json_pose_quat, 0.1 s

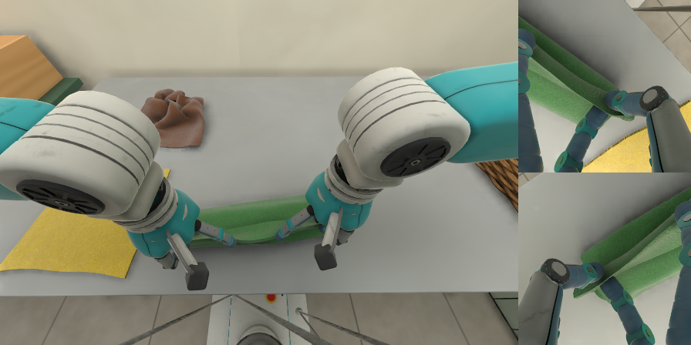R 266 -108 80, 0 0 -100, 95 31 0, 1, tips 0 -10 121, 76 0 121, 0 4 118, -76 0 121. L 236 121 79, 0 2 -100, -100 5 0, 1, tips 0 9 120, 75 0 122, 0 -5 118, -75 0 122. Base. Head 0 54. Camera 148 0 395, 58 0 -81, 0 -100 0
{"right": {"position": [0.266, -0.108, 0.080], "rotation": [0.002, -0.586, -0.810, 0.002], "gripper": 0.001, "thumb": [0.000, -0.010, 0.121], "index": [0.076, 0.000, 0.121], "middle": [0.000, 0.004, 0.118], "ring": [-0.076, 0.000, 0.121]}, "left": {"position": [0.236, 0.121, 0.079], "rotation": [0.005, -0.688, 0.726, 0.006], "gripper": 0.001, "thumb": [0.000, 0.009, 0.120], "index": [0.075, 0.000, 0.122], "middle": [0.000, -0.005, 0.118], "ring": [-0.075, 0.000, 0.122]}, "base": [0.000, 0.000, 0.000], "head": [-0.001, 0.950]}

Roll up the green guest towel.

{"right": {"position": [0.261, -0.108, 0.068], "rotation": [0.002, -0.586, -0.810, 0.001], "gripper": 0.000, "thumb": [0.000, 0.008, 0.108], "middle": [0.000, -0.018, 0.099], "ring": [-0.076, 0.000, 0.122]}, "left": {"position": [0.231, 0.120, 0.067], "gripper": 0.000, "thumb": [0.000, -0.008, 0.108], "middle": [0.000, 0.019, 0.100], "ring": [-0.076, 0.000, 0.122]}}
